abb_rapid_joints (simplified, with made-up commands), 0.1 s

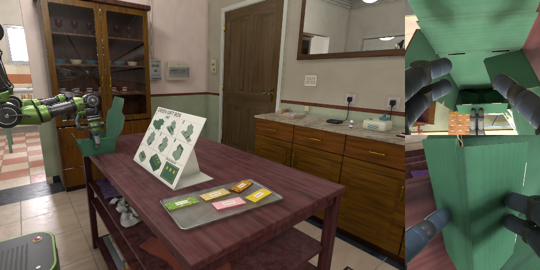R joints -10 3 99 -9 -99 -82, 488 -96 69, 5 52 -85, -4 85 52, 51, tips 0 -31 144, 12 39 145, -12 37 145. L joints 24 1 96 53 -75 156, 495 225 97, -3 -63 -78, 99 -15 8, 40, tips 0 29 145, 12 -28 147, -12 -28 147. Torso joints 694. Base. Camera 253 -1503 431, 54 81 -24, 84 -55 1
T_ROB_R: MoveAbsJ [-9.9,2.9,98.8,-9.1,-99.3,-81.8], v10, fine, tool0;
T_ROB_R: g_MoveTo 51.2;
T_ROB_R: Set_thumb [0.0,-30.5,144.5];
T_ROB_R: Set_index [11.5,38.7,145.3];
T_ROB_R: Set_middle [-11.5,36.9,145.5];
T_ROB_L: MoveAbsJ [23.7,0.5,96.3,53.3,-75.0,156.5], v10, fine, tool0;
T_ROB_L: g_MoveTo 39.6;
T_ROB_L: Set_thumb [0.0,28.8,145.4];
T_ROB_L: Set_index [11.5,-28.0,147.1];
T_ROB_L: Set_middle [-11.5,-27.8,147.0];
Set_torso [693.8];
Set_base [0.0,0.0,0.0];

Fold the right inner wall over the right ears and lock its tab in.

T_ROB_R: MoveAbsJ [-11.6,3.1,96.9,-11.4,-98.7,-80.2], v100, fine, tool0;
T_ROB_R: g_MoveTo 36.0;
T_ROB_R: Set_thumb [0.0,-30.4,144.5];
T_ROB_R: Set_index [11.5,32.4,146.3];
T_ROB_R: Set_middle [-11.5,28.3,145.6];
T_ROB_L: MoveAbsJ [26.0,1.4,91.6,57.2,-73.0,160.7], v200, fine, tool0;
T_ROB_L: g_MoveTo 39.5;
T_ROB_L: Set_thumb [0.0,28.9,145.4];
T_ROB_L: Set_index [11.5,-28.1,147.1];
T_ROB_L: Set_middle [-11.5,-27.9,147.0];
Set_torso [692.7];
